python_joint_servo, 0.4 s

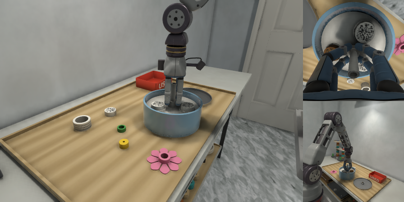R joints -17 26 117 0 37 -101, 759 140 97, 0 0 -100, -48 88 0, 5, tips 19 -10 146, 18 11 146, -18 13 147, -18 -12 147. Torso joints 361. Base. Camera 509 640 362, 50 -75 -44, -83 -56 1
arm.servo_j([-0.296, 0.457, 2.038, -0.004, 0.650, -1.771])
arm.gripper.move(0.005)
arm.move_thumb(0.019, -0.010, 0.146)
arm.move_index(0.018, 0.011, 0.146)
arm.move_middle(-0.018, 0.013, 0.147)
arm.move_ring(-0.018, -0.012, 0.147)
torso.move(0.361)
base.move(0.000, 0.000, 0.000)

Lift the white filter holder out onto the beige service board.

arm.servo_j([-0.297, 0.376, 2.003, -0.004, 0.767, -1.772])
arm.gripper.move(0.000)
arm.move_thumb(0.018, -0.006, 0.145)
arm.move_index(0.018, 0.005, 0.144)
arm.move_middle(-0.018, 0.006, 0.144)
arm.move_ring(-0.018, -0.007, 0.144)
